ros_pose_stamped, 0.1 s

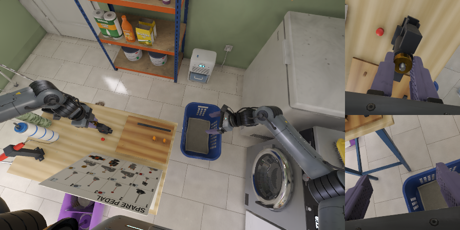R 498 -136 94, -3 65 -76, 99 -8 -11, 94. L 342 463 145, 0 0 -100, 98 20 0, 26. Base. Camera 214 13 845, 35 8 -93, 23 -97 0
right_pose: {position: {x: 0.4981, y: -0.1364, z: 0.0941}, orientation: {x: -0.701, y: -0.622, z: -0.219, w: 0.270}}
right_gripper: {position: 0.0940}
left_pose: {position: {x: 0.3417, y: 0.4631, z: 0.1454}, orientation: {x: -0.634, y: -0.773, z: 0.000, w: 0.001}}
left_gripper: {position: 0.0258}
base: {forward: 0.0000, left: 0.0000, turn_left: 0.000}

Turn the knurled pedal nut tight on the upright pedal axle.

right_pose: {position: {x: 0.4981, y: -0.1364, z: 0.0943}, orientation: {x: -0.701, y: -0.622, z: -0.219, w: 0.270}}
left_pose: {position: {x: 0.3417, y: 0.4631, z: 0.1454}, orientation: {x: -0.789, y: -0.614, z: 0.000, w: 0.001}}
left_gripper: {position: 0.0172}
